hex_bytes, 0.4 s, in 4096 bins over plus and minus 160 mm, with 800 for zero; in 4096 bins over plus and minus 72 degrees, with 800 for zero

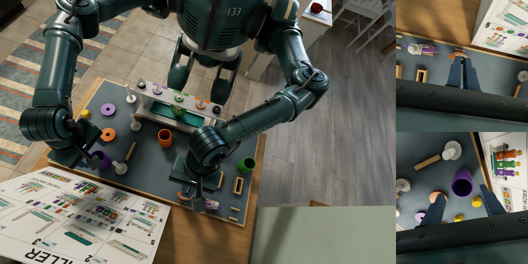R -230 545 147, 1 100 2, -45 2 -90, 62. L 45 517 41, -10 94 -33, -96 0 28, 6. Base. Camera 1416, 13 91 39, 99 -14 0

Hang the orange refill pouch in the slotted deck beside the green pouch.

8008008008008008006F66A1823489800800800FFF800800800
